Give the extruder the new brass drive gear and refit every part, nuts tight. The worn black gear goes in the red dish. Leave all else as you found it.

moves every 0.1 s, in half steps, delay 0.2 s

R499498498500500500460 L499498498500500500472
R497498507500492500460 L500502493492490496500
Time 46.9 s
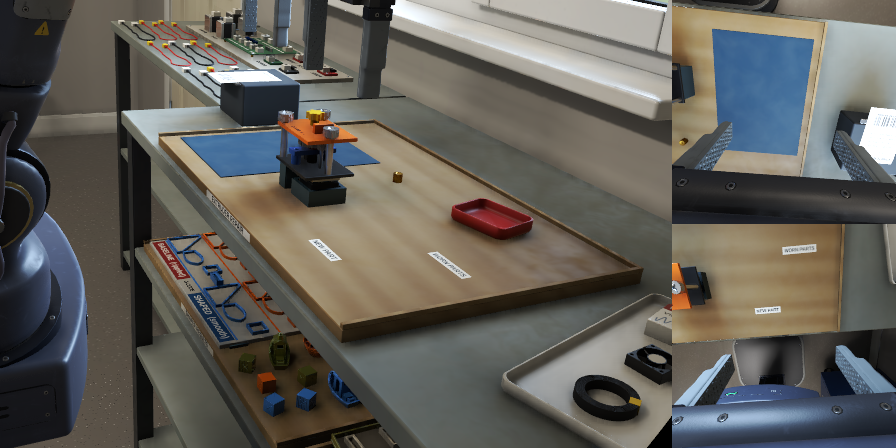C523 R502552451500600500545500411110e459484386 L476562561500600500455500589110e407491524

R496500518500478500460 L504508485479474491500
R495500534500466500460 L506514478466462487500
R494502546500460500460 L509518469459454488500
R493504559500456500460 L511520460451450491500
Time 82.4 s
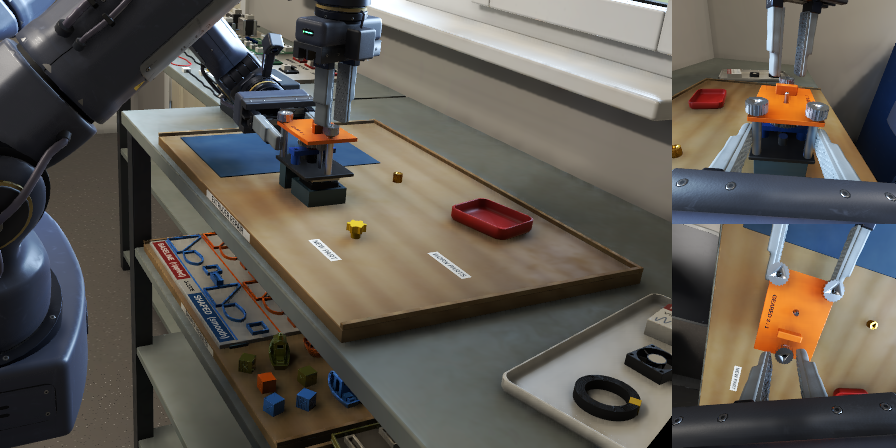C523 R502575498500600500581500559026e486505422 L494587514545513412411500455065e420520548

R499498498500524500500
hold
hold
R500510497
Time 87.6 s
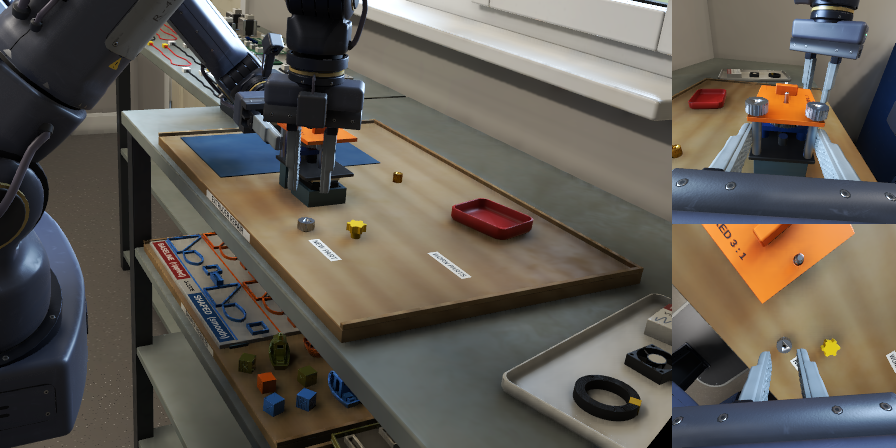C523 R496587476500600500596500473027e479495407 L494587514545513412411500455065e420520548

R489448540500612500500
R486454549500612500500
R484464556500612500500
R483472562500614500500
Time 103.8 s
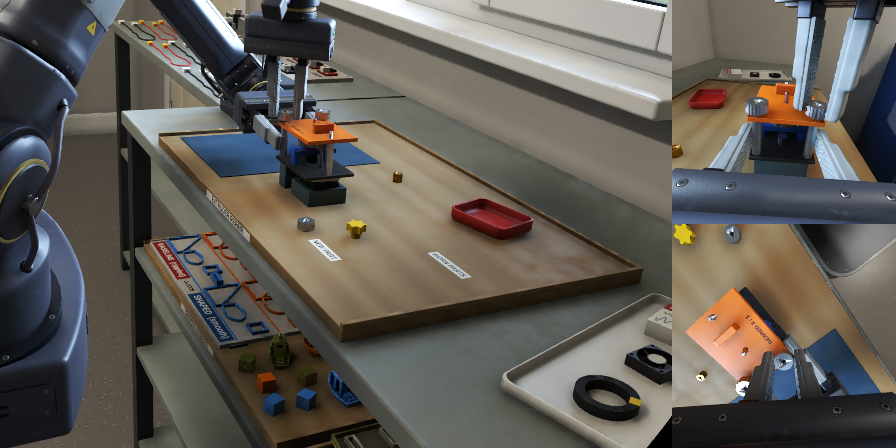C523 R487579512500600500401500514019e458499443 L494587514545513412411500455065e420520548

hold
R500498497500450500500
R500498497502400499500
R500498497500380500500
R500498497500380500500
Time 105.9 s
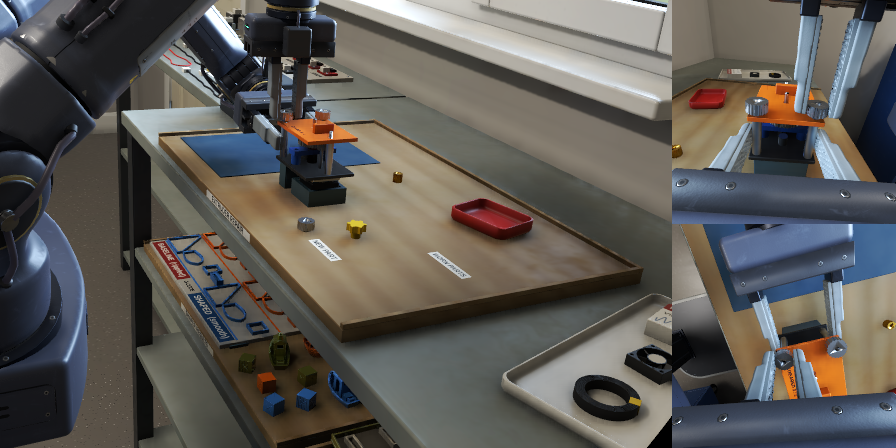C523 R487579512500600500591500541019e481509435 L494587514545513412411500455065e420520548

R500500497500378500500
R500500497500380500500
R500500497500380500500e521526502
R500498497500378500500
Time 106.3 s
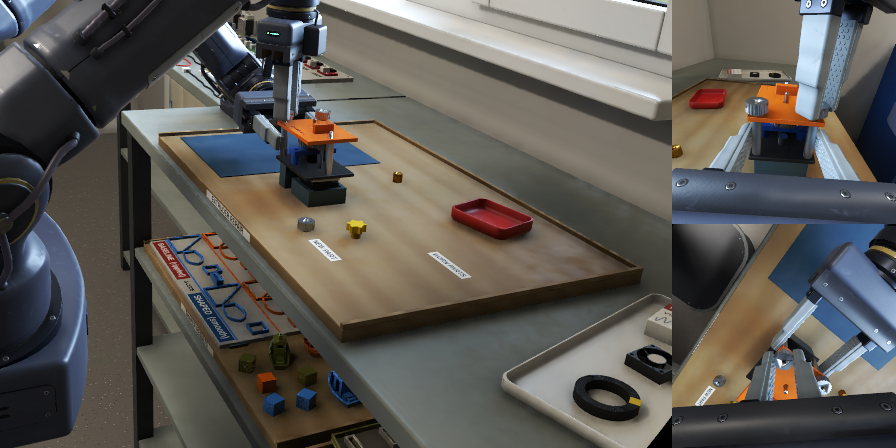C523 R487578512500600500523500597019e485513434 L494587514545513412411500455065e420520548

R500500497499380498500
R499500498499386498510
R499500498500430500507
R499498498500472500500
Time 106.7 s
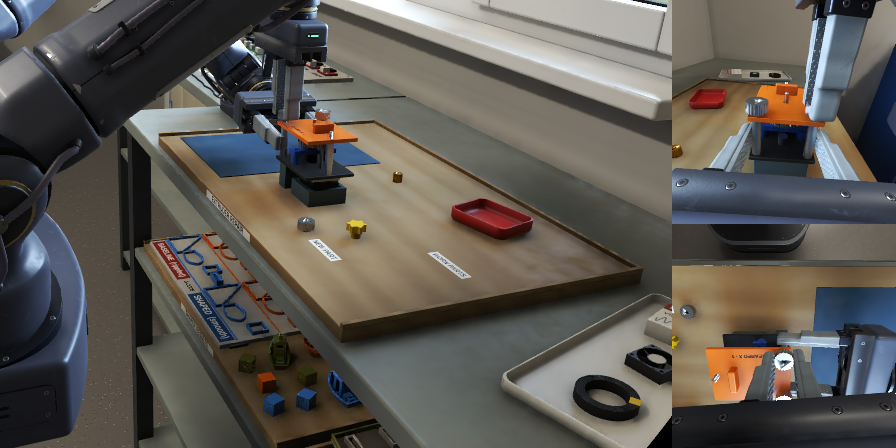C523 R487578512500600500431500572019e489518434 L494587514545513412411500455065e420520548

hold
R500498497500500500500
hold
hold
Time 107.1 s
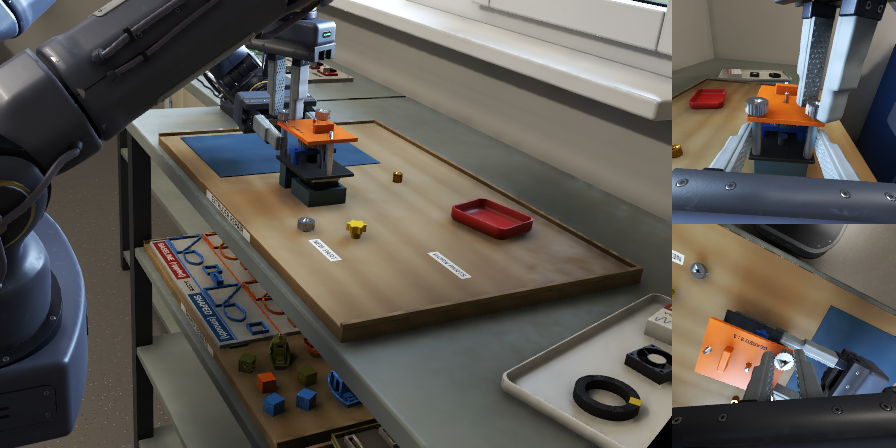C523 R487578512500600500417500555026e489518434 L494587514545513412411500455065e420520548

hold
R498500497500550500500
R499500498500600500500e493490500
R497498500500622500500
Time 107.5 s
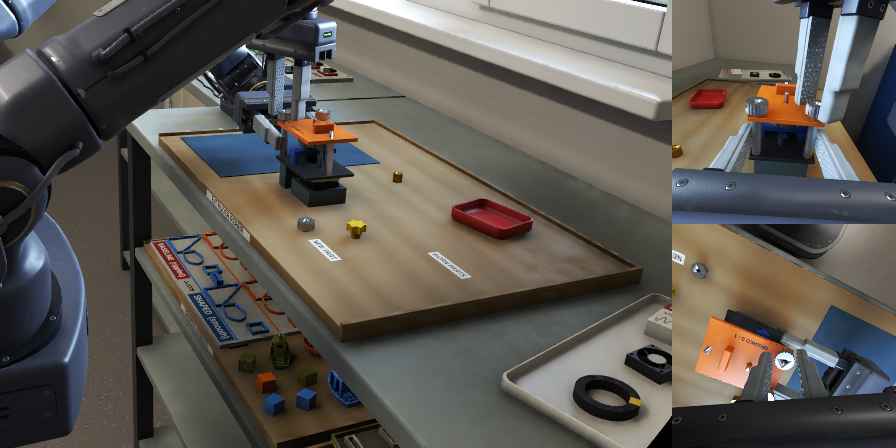C523 R487578512500600500419500558026e490518434 L494587514545513412411500455065e420520548

R499498498500622500500
R498498497500622500500
R499498498500620500500
R499498498500622500500e485486503
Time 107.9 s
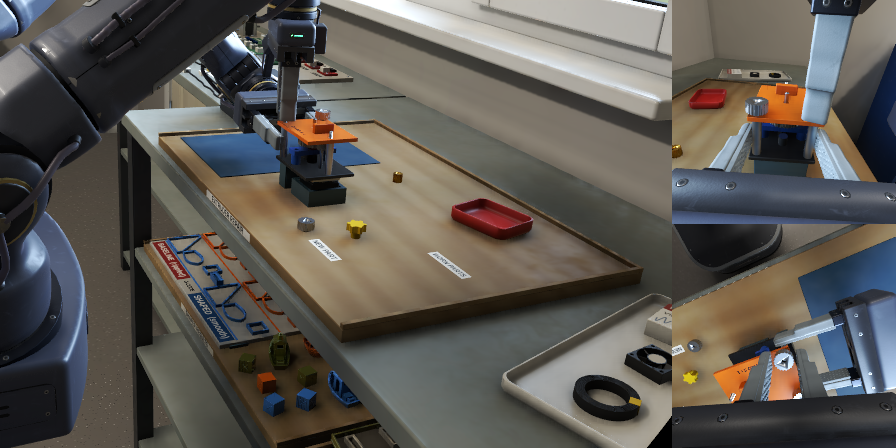C523 R487579512500600500493500600026e487515434 L494587514545513412411500455065e420520548

R500498497499620498500
R499500496500622500500
R499498498500622500500
R499498498500622500500
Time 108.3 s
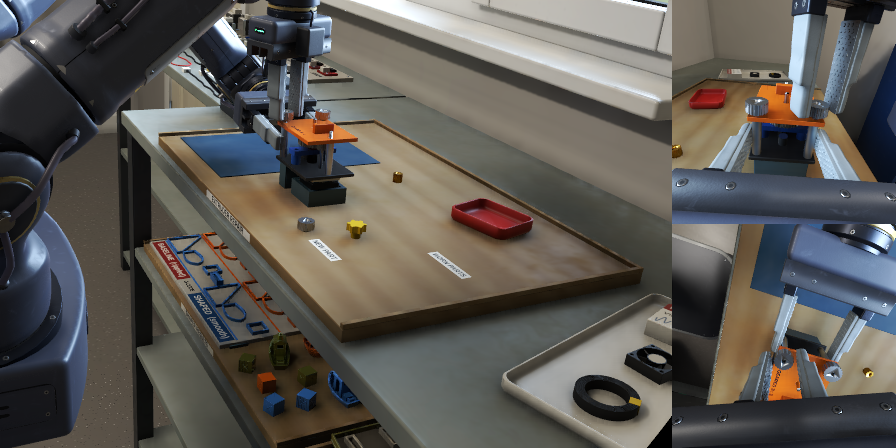C523 R487579512500600500574500568026e483511435 L494587514545513412411500455065e420520548

R499498498500622500500
R499498496500620500500e484488505
R498498497500622500500
R499498498500620500500
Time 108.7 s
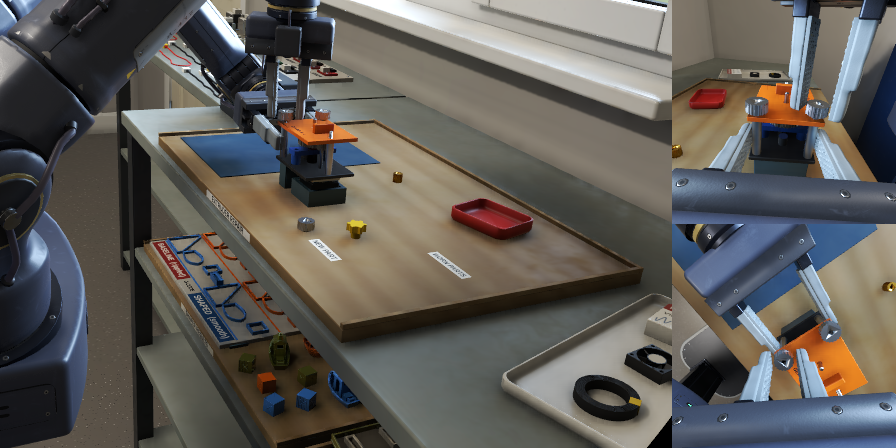C523 R487579512500600500599500484026e478507435 L494587514545513412411500455065e420520548

R499498498500624500500
R500498497500624500500
R500500497500622500500
R499500498500622500500
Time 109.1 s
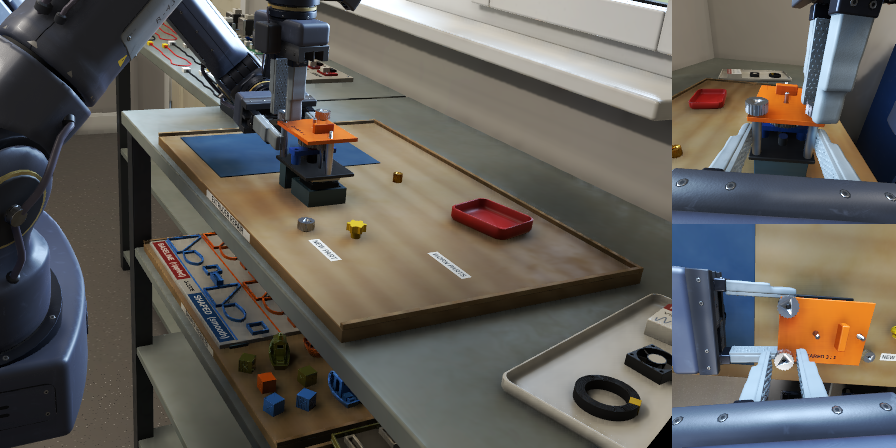C523 R487578512500600500539500408026e472503437 L494587514545513412411500455065e420520548

R499498498500618500500e479492508
R499498498500620500500
R500498497500620500500
R499498498502622499500
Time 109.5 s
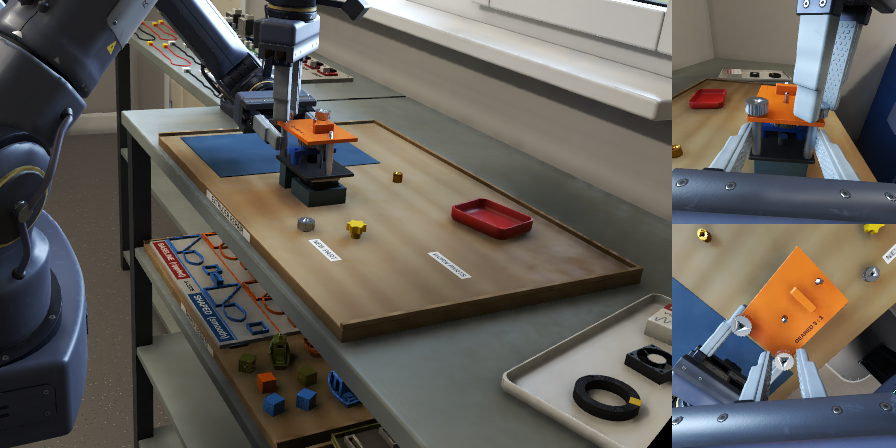C523 R487579512499600500463500407026e467501439 L494587514545513412411500455065e420520548

R499498498500620497500
R499498496500622500500e477498512
R499498496500612500474
R500498497500570500500
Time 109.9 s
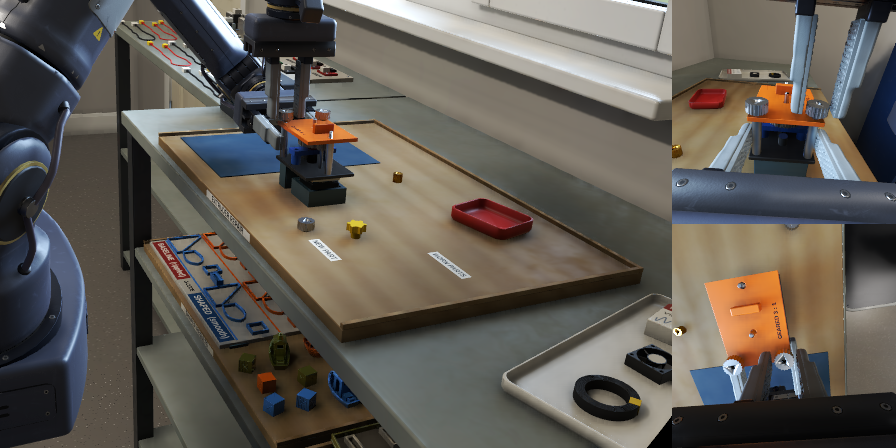C523 R487579512500600500404500472026e461499441 L494587514545513412411500455065e420520548

hold
R500500497500504500500
hold
hold
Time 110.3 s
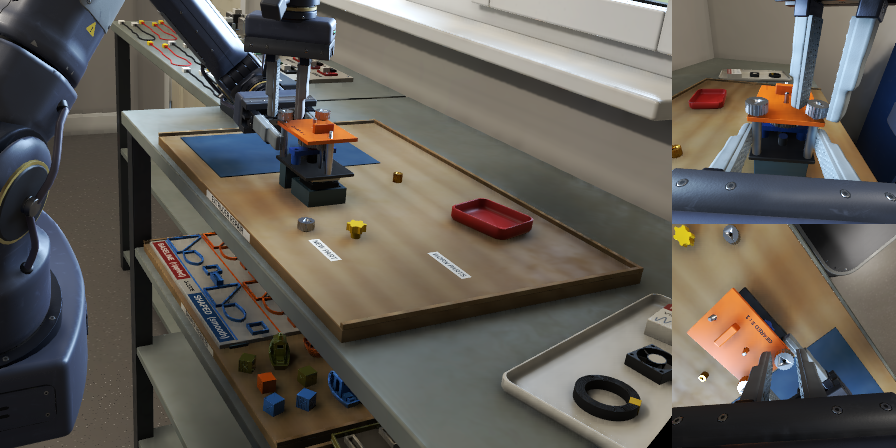C523 R487578512500600500401500514020e458499442 L494587514545513412411500455065e420520548

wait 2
R500500497500450500500
R500500497500400500500
R500500497500382500500
R500500497500380500500
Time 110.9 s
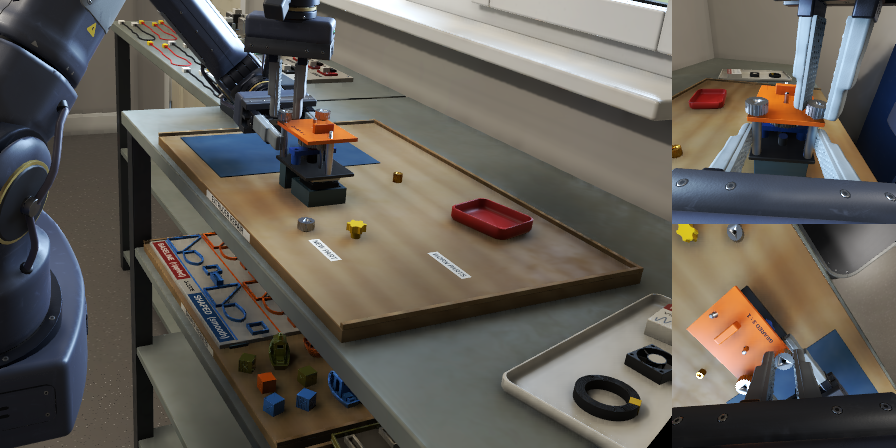C523 R487578512500600500400500500019e459499442 L494587514545513412411500455065e420520548

R500500497500378500500
R500500497500378500500e535510487
R500500497500376500500
R500500497500380500500
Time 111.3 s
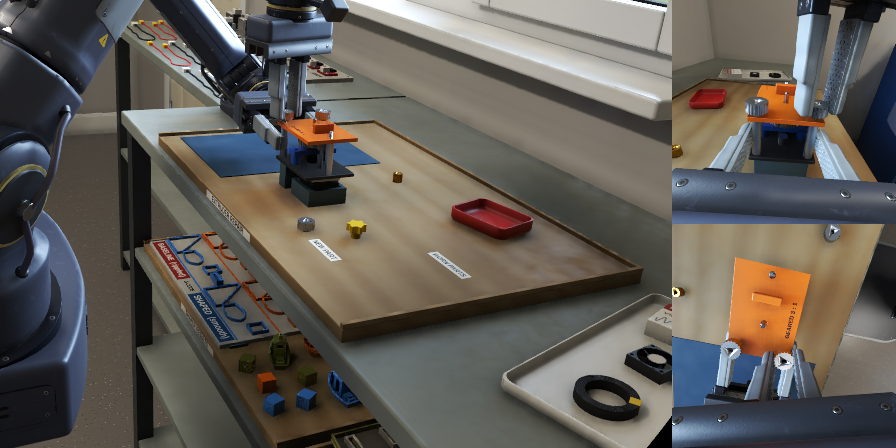C523 R487578512500600500436500423019e464500440 L494587514545513412411500455065e420520548

R500500497500380500500
R500500497500376500500
R500500497500378500500
R500500497500378500500
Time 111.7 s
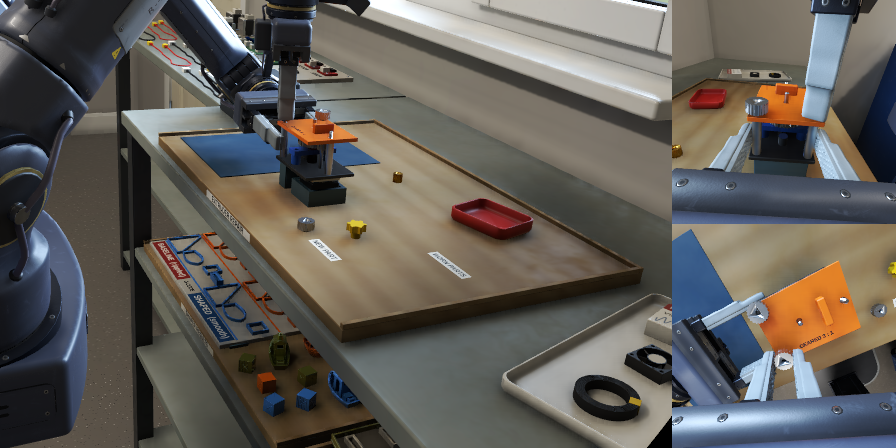C523 R487578512500600500531500405019e472503437 L494587514545513412411500455065e420520548

R500500497500378500500e530520493
R499500498500380500500
R499500498500380500500
R499500498500380500500
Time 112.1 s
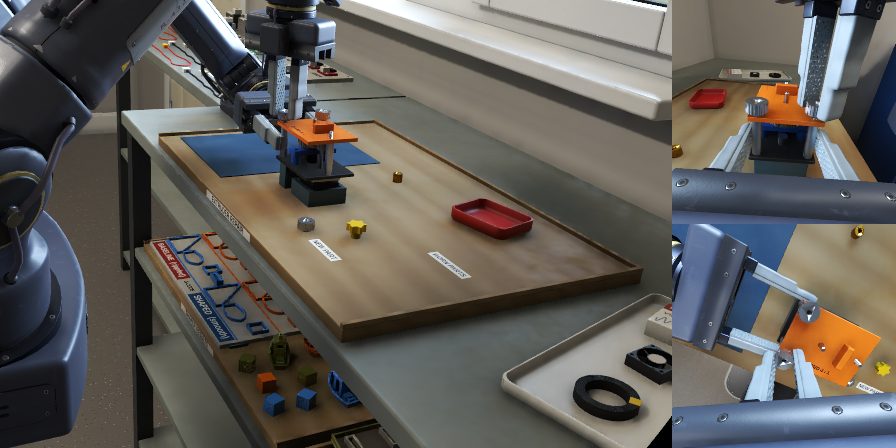C523 R487578512500600500590500456019e476505436 L494587514545513412411500455065e420520548

R499500498500378500500
R499500498500376500500
R499500498500380500500e526524498
R499500498500378500500
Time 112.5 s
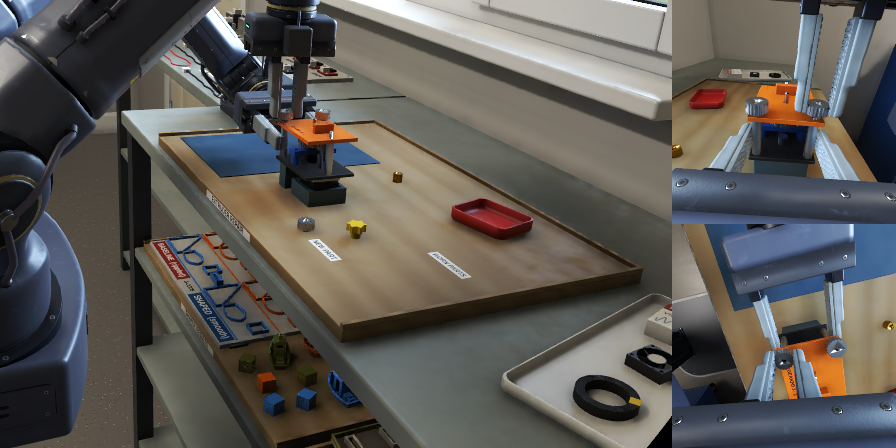C523 R487578512500600500590500543019e481509435 L494587514545513412411500455065e420520548

R499500498500380500500
R499500498500378500500
R499500498500378500500
R498500497500378500500
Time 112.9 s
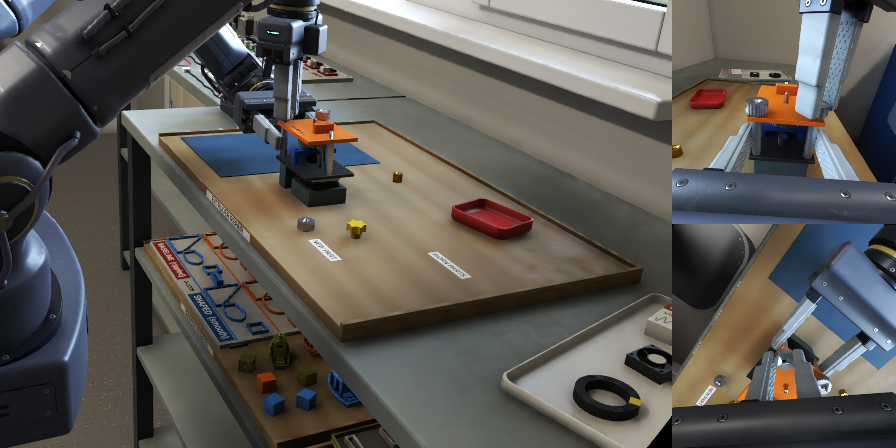C523 R487578512500600500523500597019e485513434 L494587514545513412411500455065e420520548

R498500497500378500500e519526499
R500498497500386500500
R500496497500428500500
R499494498500472500500
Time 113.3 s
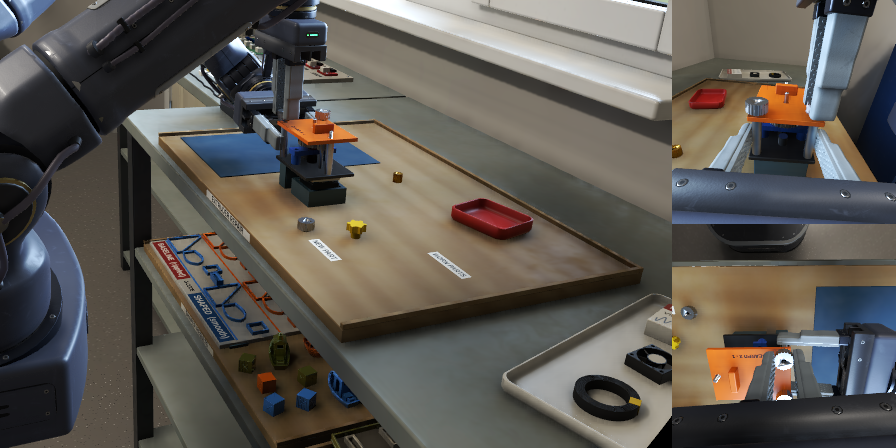C523 R487578512500600500439500579019e489517434 L494587514545513412411500455065e420520548

R498494497
hold
hold
hold
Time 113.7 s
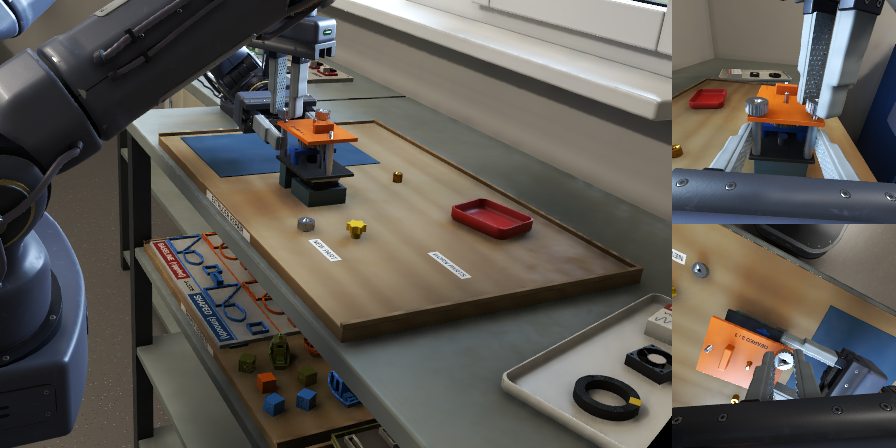C523 R487578512500600500416500555019e490518434 L494587514545513412411500455065e420520548

R499484498
R500466497500508500500
R506448488500540500500
R516444474500572500500
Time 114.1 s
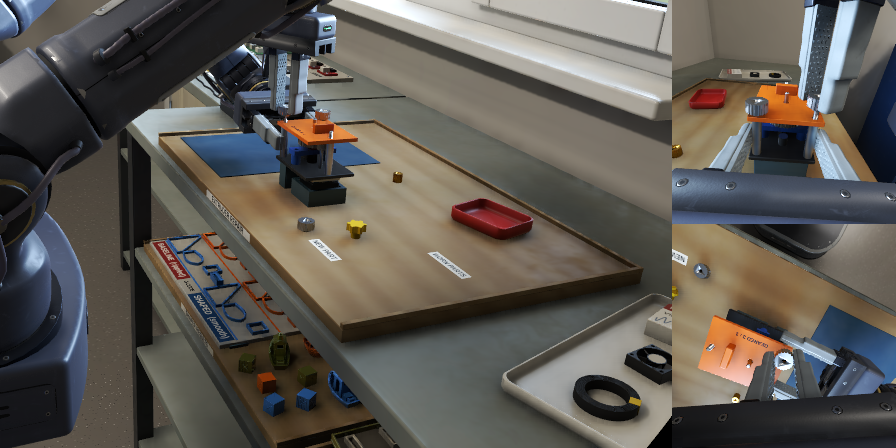C523 R487574512500600500418500557019e489517434 L494587514545513412411500455065e420520548

R535456445500590500500
R552480418500594500500e515468425
R561516407500594500500e522478415
R559546411500594500500e520486422
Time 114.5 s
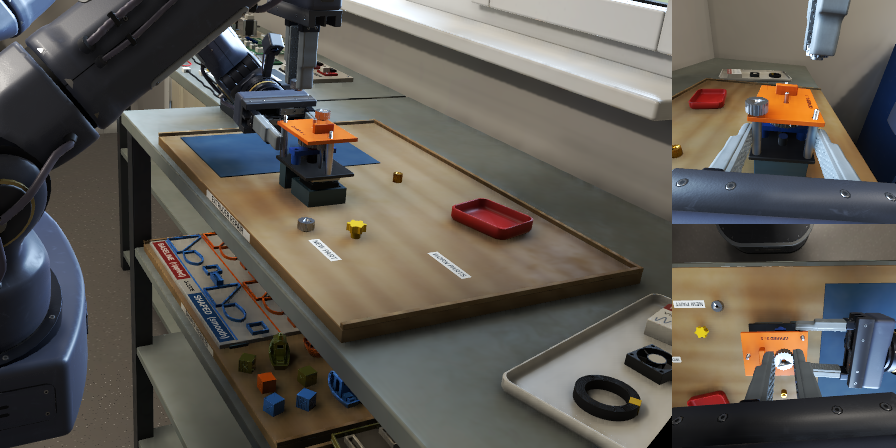C523 R493566504500600500456500590019e487511428 L494587514545513412411500455065e420520548

R551572424500592500500
R540588436500592500500
R529600452500594500500
R521598468500594500500 L499502498
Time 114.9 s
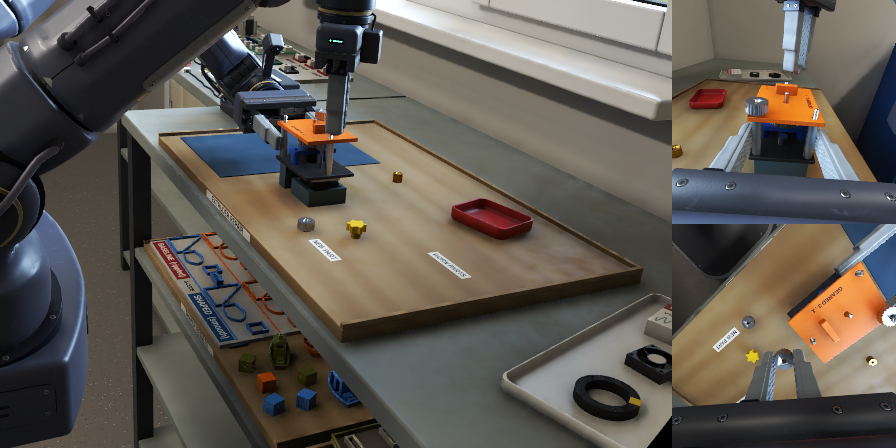C523 R505578487500600500524500597019e491507411 L494587514545513412411500455065e420520548

R512586482500594500500
R506566491500586500500
R499542496500556500500
R499520498
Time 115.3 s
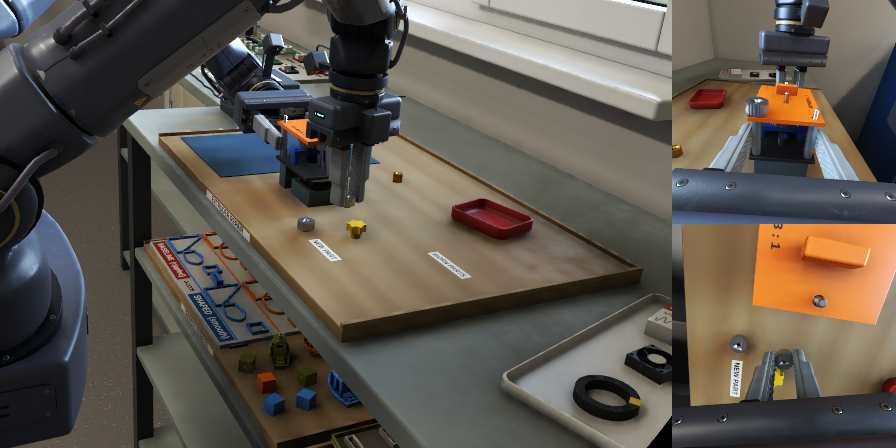C523 R509597481500600500581500559019e493509409 L494587514545513412411500455065e420520548

R499508498
R499502498
hold
hold
R499500498500500500510
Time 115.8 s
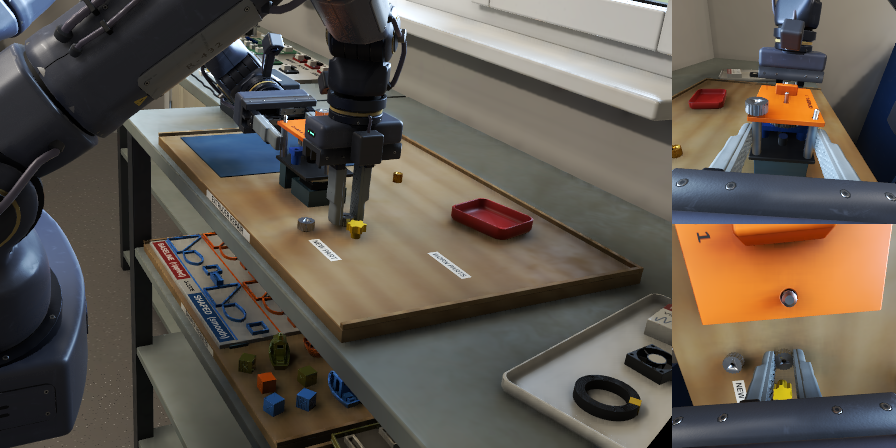C523 R509602481500600500589500546019e493510411 L494587514545513412411500455065e420520548

R499500498500500500508
hold
hold
R499490498
R499474498
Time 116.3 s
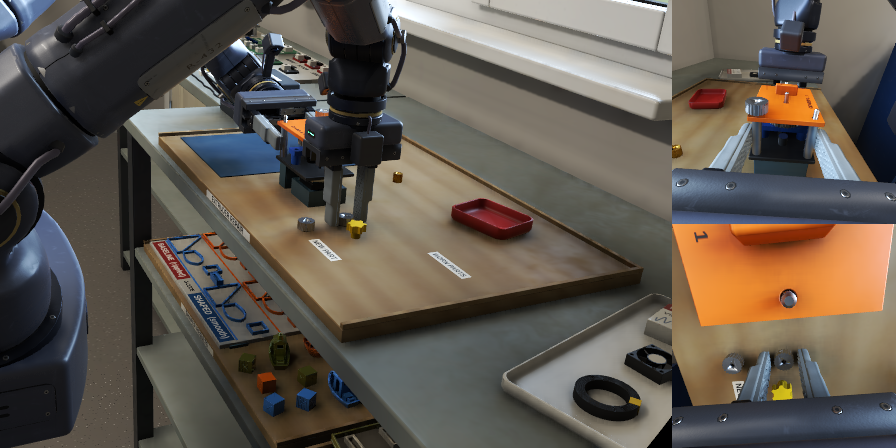C523 R509602481500600500589500545029e493510412 L494587514545513412411500455065e420520548

R500458500500524500500
R500448500500570500500e479476498
R498442501500602500500e472470503
R496434505500610500500e466468507
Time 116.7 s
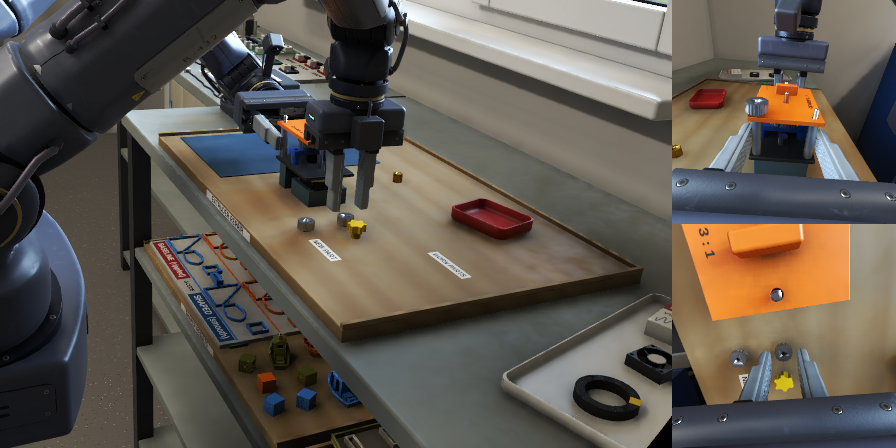C523 R509596481500600500595500533027e492507411 L494587514545513412411500455065e420520548

R495430514500612500500e463470514
R494428519500612500500
R491434529500612500500
R488440538500612500500
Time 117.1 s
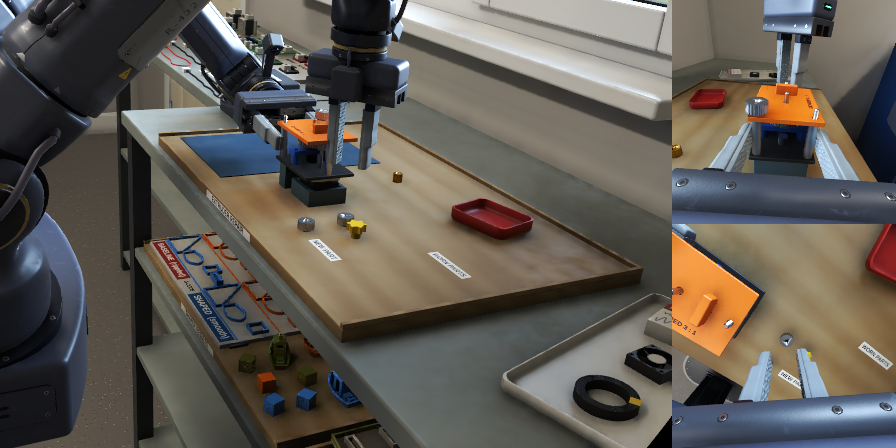C523 R508582483500600500588500453027e484501412 L494587514545513412411500455065e420520548

R486452549500610500500
R485464558500612500500
R482482565500612500500
R482494570500612500500
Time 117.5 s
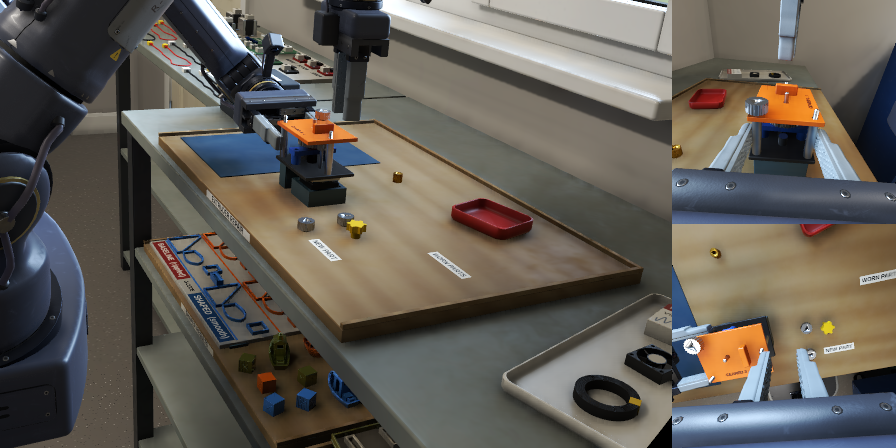C523 R506570493500600500525500403027e477497420 L494587514545513412411500455065e420520548

R483506569500612500500e482528570
R484514563500612500500e484532563
R485518555502612499500
R487518547502614499500
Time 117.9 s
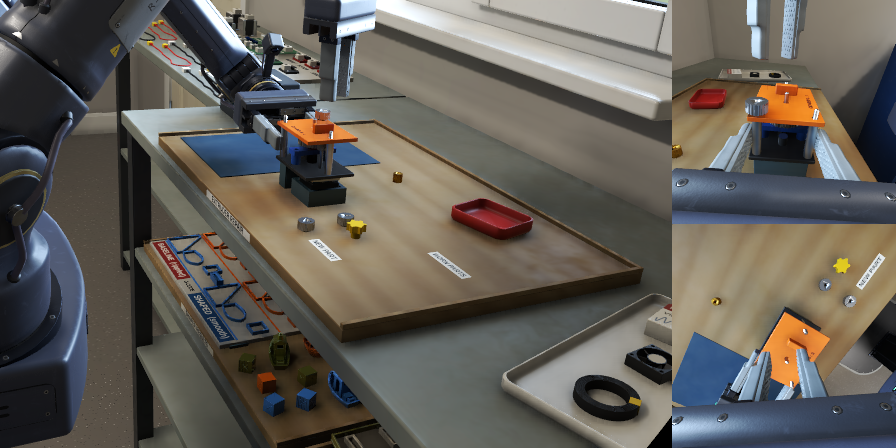C523 R502570508500600499445499416027e472501435 L494587514545513412411500455065e420520548

R490516534502614499500
R493514525500612500500
R496508515500588500500
R496504505500544500500
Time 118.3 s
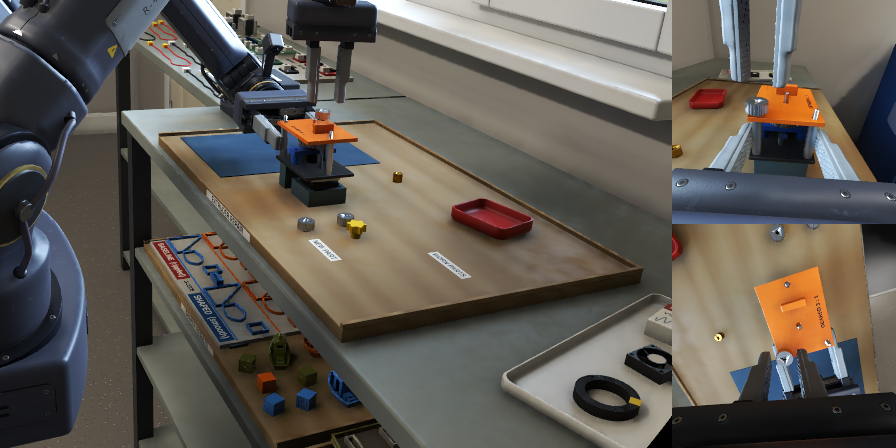C523 R500574517500600500401500484027e467506446 L494587514545513412411500455065e420520548

hold
hold
hold
R500514497
R499528496
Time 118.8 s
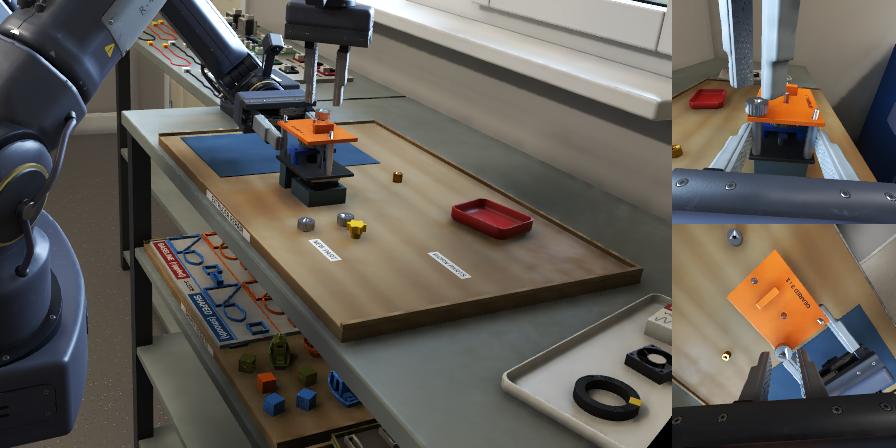C523 R500575519500600500401500514027e465508449 L494587514545513412411500455065e420520548

R499524496
R500508497
hold
hold
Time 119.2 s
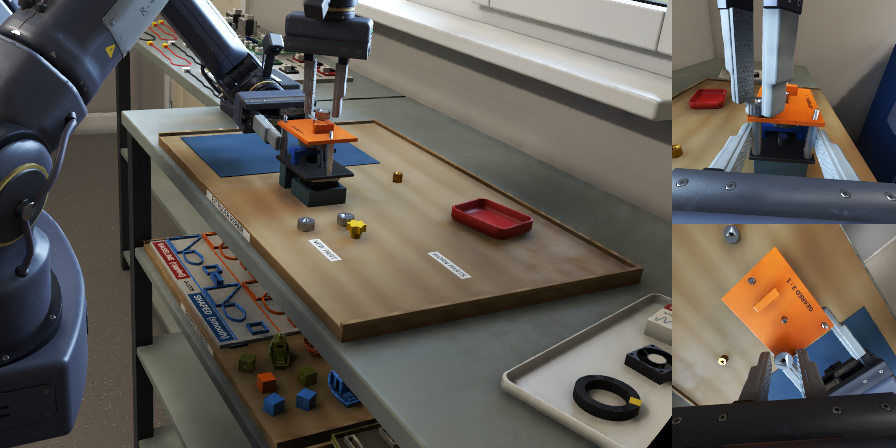C523 R500579519500600500401500514027e465508449 L494587514545513412411500455065e420520548

R499498498502500499473
hold
hold
hold
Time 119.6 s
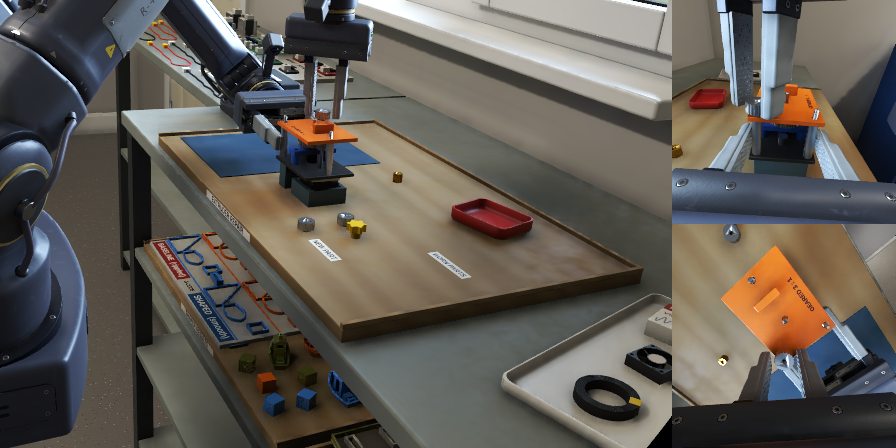C523 R500579519500600500401500514026e465508449 L494587514545513412411500455065e420520548

hold
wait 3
R499498496500450500500
R499498496500400500500
R499498496500380500500
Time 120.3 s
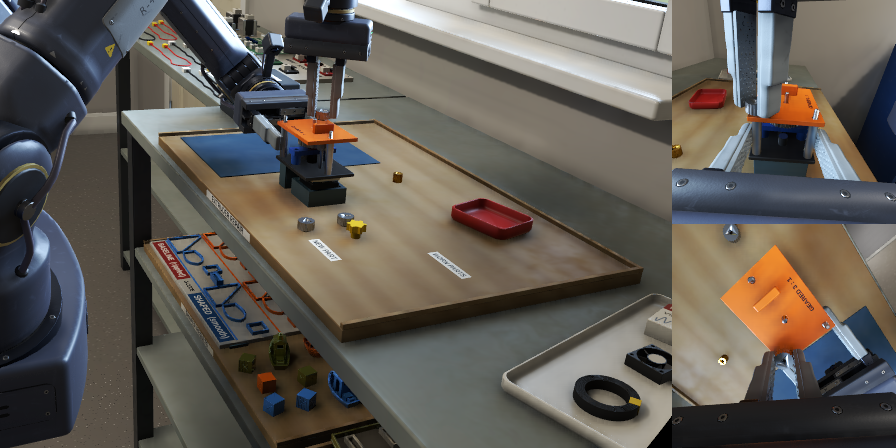C523 R500579519500600500401500514019e465508449 L494587514545513412411500455065e420520548

R500498497500378500500
R500498497500382500500e526512491
R500498497500380500500
R500498497500376500500
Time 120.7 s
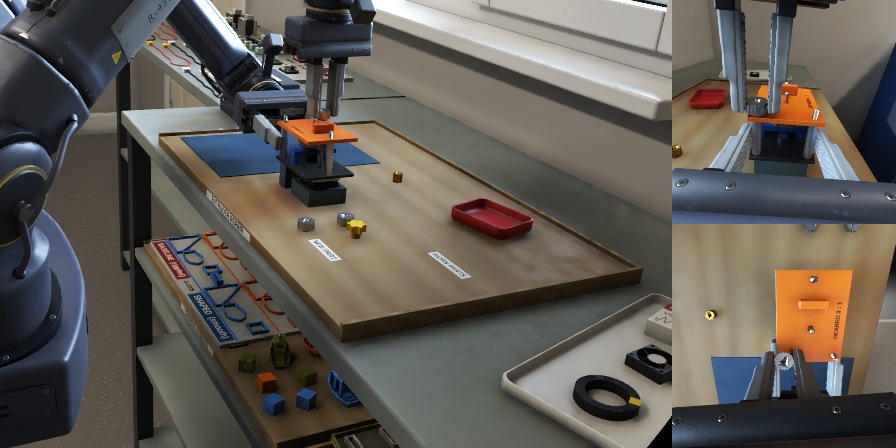C523 R500579519500600500422500438019e469509447 L494587514545513412411500455065e420520548

R500498497500376500500
R500498497500378500500
R500498497500380500500
R500498497500378500500
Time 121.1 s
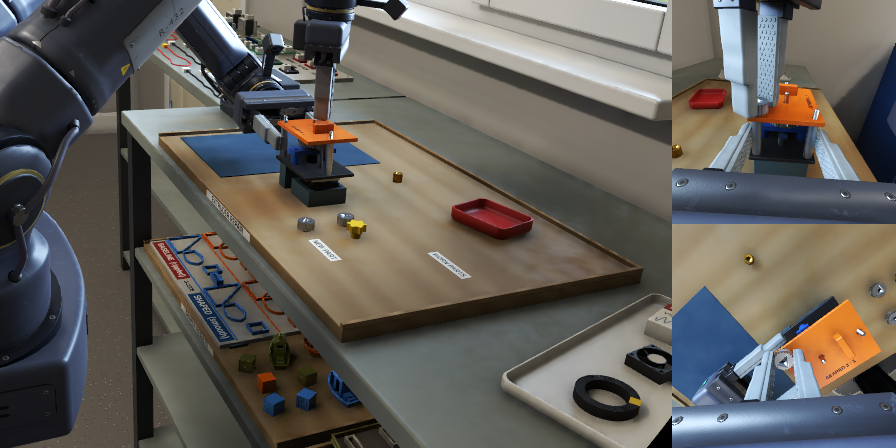C523 R500579519500600500500500400019e473511445 L494587514545513412411500455065e420520548

R500498497500378500500
R500498497500378500500
R499498498500378500500e521516495
R499498498500380500500
